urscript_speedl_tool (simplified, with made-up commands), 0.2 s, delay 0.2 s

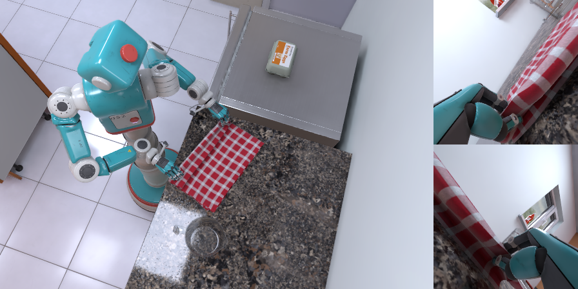R -98 1181 335, 63 63 -45, 51 -77 -37, 0, tips 10 22 82, 15 32 83, 2 32 83, -9 31 81, -18 30 72. L 58 1179 529, 37 86 -34, -65 51 57, 0, tips 12 -17 81, 14 -27 80, 3 -26 81, -8 -28 81, -17 -30 72. Camera 2122, 2 93 36, 100 -3 0

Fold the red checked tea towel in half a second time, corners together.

right: speedl(in_tool([0.005, 0.122, -0.026, -0.08, -0.03, 0.00]), a=5)
right: rq_move(255)
right: set_thumb([0.000, 0.000, 0.000])
right: set_index([0.000, 0.000, 0.000])
right: set_middle([0.000, 0.000, 0.000])
right: set_ring([0.000, 0.000, 0.000])
right: set_little([0.000, 0.000, 0.000])
left: speedl(in_tool([-0.009, -0.113, -0.058, 0.34, 0.06, 0.09]), a=5)
left: rq_move(255)
left: set_thumb([0.000, 0.000, 0.000])
left: set_index([0.000, 0.000, 0.000])
left: set_middle([0.000, 0.000, 0.000])
left: set_ring([0.000, 0.000, 0.000])
left: set_little([0.000, 0.000, 0.000])
